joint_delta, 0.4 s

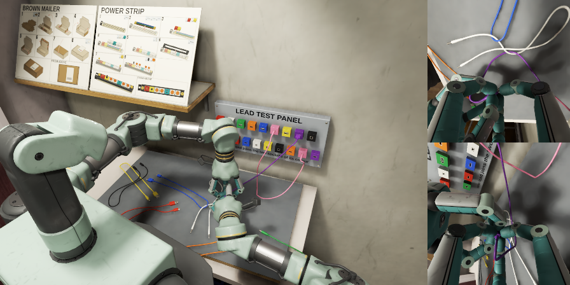R joints 59 30 -90 125 11 -72 -75, 510 43 102, 76 57 -31, -34 -5 -94, 5, tips 0 -12 132, 9 7 132, -6 6 130. L joints 89 19 -92 86 -118 105 71, 516 46 98, -8 -5 -100, 80 59 -9, 8, tips 0 10 131, 12 -5 131, -11 -6 132. Torso joints 327. Base. Camera -73 -357 799, 66 50 -56, 57 -82 -6

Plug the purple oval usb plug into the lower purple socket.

R500500500500501499500495t500510493i487491489m510492491 L500500500499499499501492t500499499i492499497m509504493 B500500500
